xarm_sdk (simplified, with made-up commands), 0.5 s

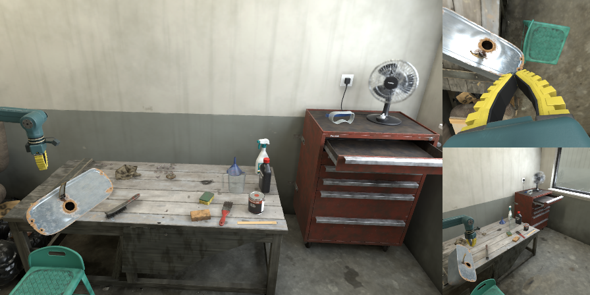R 209 -49 386, 0 -1 -100, 38 -93 1, 0. Base. Camera 1079 -1239 1059, -2 91 -41, 100 3 1
arm.set_servo_cartesian([209.5, -48.8, 386.1, 179.7, 0.3, 22.0])
arm.set_gripper_position(0)
base.move(0.0, 0.0, 0.0)

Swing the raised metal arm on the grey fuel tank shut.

arm.set_servo_cartesian([176.9, 20.8, 389.0, 179.8, 0.1, 41.9])
arm.set_gripper_position(4)
